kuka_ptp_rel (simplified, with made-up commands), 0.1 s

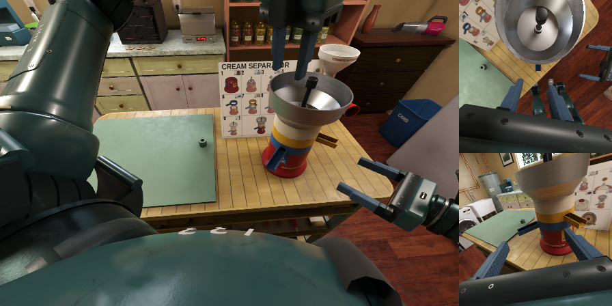R joints 77 65 -103 115 11 20 -121, 443 -93 196, 31 93 -17, 95 -32 0, 99. L joints 116 34 -83 96 -71 101 44, 443 116 394, 15 -7 -99, -38 -93 1, 44. Torso joints 441. Base. Head 31 48. Camera 97 40 527, 58 34 -74, 51 -86 0

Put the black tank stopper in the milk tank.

L: PTP_REL {A1 0.23, A2 0.80, A3 0.34, A4 1.51, A5 0.56, A6 0.14, A7 0.86}
